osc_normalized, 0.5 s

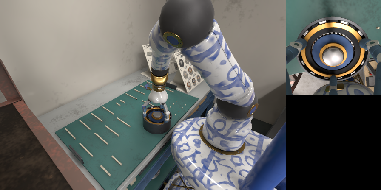R 353 11 85, 1 -2 -100, -70 -72 1, 110, tips 0 -64 147, 55 32 148, -54 31 148. Base. Camera 40 482 562, 55 -63 -54, -76 -65 -1

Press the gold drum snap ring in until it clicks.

[0.001, 0.003, 0.159, 0.000, 0.000, 0.000, -0.70, 0.000, 0.006, -0.003, -0.014, -0.009, -0.009, 0.002, -0.007, -0.010, 0.000, 0.000, 0.000]
